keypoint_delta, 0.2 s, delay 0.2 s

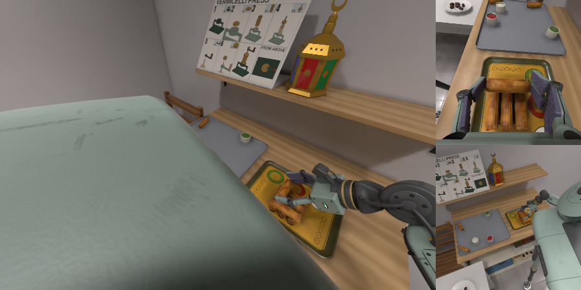R 220 414 250, -50 69 52, 66 -9 75, 84. Base. Head 58 42. Camera 516, 0 67 74, 100 0 0

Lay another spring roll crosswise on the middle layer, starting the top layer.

R498516500504500504500501496 B500500500
